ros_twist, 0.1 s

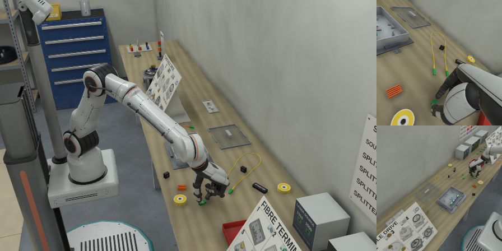R 495 -353 33, -22 5 -97, 94 26 -20, 6, tips 21 47 176, 22 86 178, 9 62 106, -14 57 94, -30 55 84. Base. Camera 189 -1406 952, 21 85 -48, 97 -25 -4

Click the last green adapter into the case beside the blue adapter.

twist: {linear: {x: 0.006, y: -0.002, z: -0.028}, angular: {x: 0.00, y: 0.00, z: 0.00}}
gripper: {position: 0.006}
thumb: {thumb_x: 0.000, thumb_y: 0.000, thumb_z: 0.000}
index: {index_x: 0.000, index_y: 0.000, index_z: 0.000}
middle: {middle_x: 0.000, middle_y: 0.000, middle_z: 0.000}
ring: {ring_x: 0.000, ring_y: 0.000, ring_z: 0.000}
little: {little_x: 0.000, little_y: 0.000, little_z: 0.000}
cmd_vel: {linear: {x: 0.000, y: 0.000}, angular: {z: 0.00}}
